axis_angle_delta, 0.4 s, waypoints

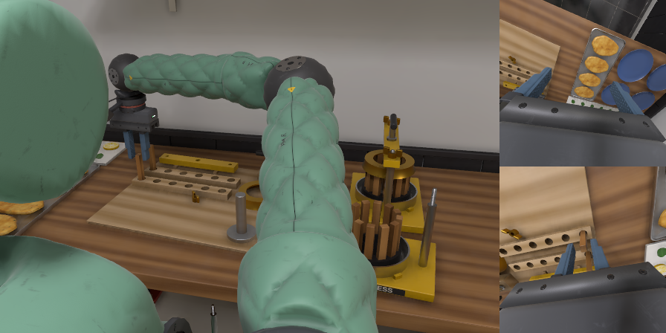R 892 202 94, 0 0 -100, 19 98 0, 30. L 697 377 316, 0 0 -100, 0 100 0, 110. Camera -158 -247 582, 89 14 -43, 15 -99 -2

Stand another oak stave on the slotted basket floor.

right position: 0.0 0.0 0.0; rotation: 0.03 -0.12 -0.99 0.5; gripper: 0.3
left position: 0.0 0.1 0.0; rotation: 0.59 -0.81 0.04 0.1
